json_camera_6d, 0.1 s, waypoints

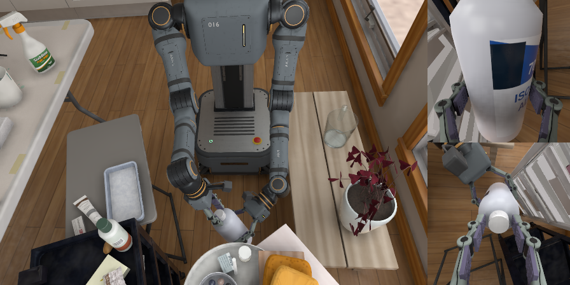R 14 222 911, 42 63 65, -6 74 -67, 44. L 59 309 991, -72 69 -3, -47 -46 76, 79. Camera 1107, -9 -58 -81
{"right": {"position": [0.014, 0.222, 0.911], "rotation": [0.903, -0.243, -0.355, -0.065, 0.739, -0.671], "gripper": 0.044}, "left": {"position": [0.059, 0.309, 0.991], "rotation": [-0.505, -0.564, -0.653, -0.469, -0.456, 0.756], "gripper": 0.079}}

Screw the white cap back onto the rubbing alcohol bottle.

{"right": {"position": [0.015, 0.222, 0.911], "rotation": [0.906, -0.299, -0.301, 0.007, 0.720, -0.694], "gripper": 0.044}, "left": {"position": [0.059, 0.308, 0.991], "rotation": [-0.497, -0.563, -0.660, -0.478, -0.456, 0.750], "gripper": 0.068}}
